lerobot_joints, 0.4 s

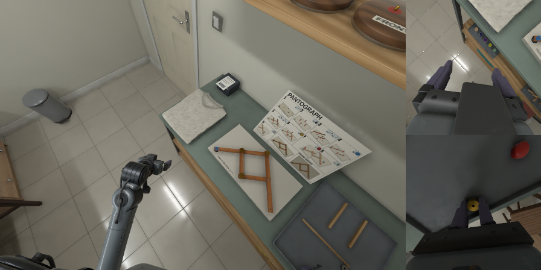R joints 46 93 -127 115 -9 -22 -30, 74 -480 22, 0 0 -100, -85 -53 0, 26. L joints -27 -1 4 132 -5 -77 2, 369 260 157, 47 2 -88, 1 -100 -2, 94. Torso joints 569. Base. Camera 220 14 860, 42 10 -90, 23 -97 0
{"right_j1.pos": 45.9, "right_j2.pos": 93.3, "right_j3.pos": -127.3, "right_j4.pos": 114.6, "right_j5.pos": -9.2, "right_j6.pos": -21.9, "right_j7.pos": -30.3, "right_grip.pos": 28, "left_j1.pos": -26.8, "left_j2.pos": -1.3, "left_j3.pos": 3.6, "left_j4.pos": 132.4, "left_j5.pos": -5.4, "left_j6.pos": -77.5, "left_j7.pos": 1.9, "left_grip.pos": 100, "t1.pos": 568.7, "forward.pos": 0.0, "left.pos": 0.0, "turn_left.pos": 0.0}

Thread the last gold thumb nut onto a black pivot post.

{"right_j1.pos": 46.2, "right_j2.pos": 95.3, "right_j3.pos": -126.5, "right_j4.pos": 116.1, "right_j5.pos": -10.6, "right_j6.pos": -22.0, "right_j7.pos": -30.9, "right_grip.pos": 0, "left_j1.pos": -26.9, "left_j2.pos": -1.2, "left_j3.pos": 3.5, "left_j4.pos": 132.4, "left_j5.pos": -5.3, "left_j6.pos": -77.4, "left_j7.pos": 2.0, "left_grip.pos": 100, "t1.pos": 568.8, "forward.pos": -0.1, "left.pos": -0.1, "turn_left.pos": 0.0}
